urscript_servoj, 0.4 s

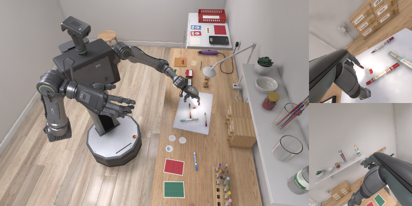R joints 90 29 82 62 -96 69, 706 -61 1537, 2 83 -56, 100 3 9, 114, tips 18 -13 147, 25 124 148, 5 125 149, -15 125 145, -33 123 122. L joints 4 49 112 16 -95 59, 514 599 826, -6 5 -100, -65 -76 0, 59, tips 18 -3 148, 18 -109 150, 8 -52 88, -11 -47 78, -25 -46 71. Torso joints 726. Camera 1207 -250 2102, -53 36 -77, 61 79 -5
servoj([1.5771, 0.5122, 1.4313, 1.0851, -1.6808, 1.1963]) # right
rq_move(0) # right
set_thumb([0.018, -0.013, 0.147]) # right
set_index([0.025, 0.124, 0.148]) # right
set_middle([0.005, 0.125, 0.149]) # right
set_ring([-0.015, 0.125, 0.145]) # right
set_little([-0.033, 0.123, 0.122]) # right
servoj([0.0649, 0.8502, 1.9590, 0.2774, -1.6544, 1.0382]) # left
rq_move(123) # left
set_thumb([0.018, -0.003, 0.148]) # left
set_index([0.018, -0.109, 0.150]) # left
set_middle([0.008, -0.052, 0.088]) # left
set_ring([-0.011, -0.047, 0.078]) # left
set_little([-0.025, -0.046, 0.071]) # left
set_torso([0.726])

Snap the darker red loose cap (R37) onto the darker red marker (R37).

servoj([1.5772, 0.5122, 1.4323, 1.0856, -1.6811, 1.1972]) # right
servoj([0.1751, 0.7451, 1.8680, 0.0906, -1.7928, 0.8233]) # left
rq_move(172) # left
set_thumb([0.018, -0.020, 0.148]) # left
set_index([0.018, -0.094, 0.150]) # left
set_little([-0.025, -0.047, 0.071]) # left
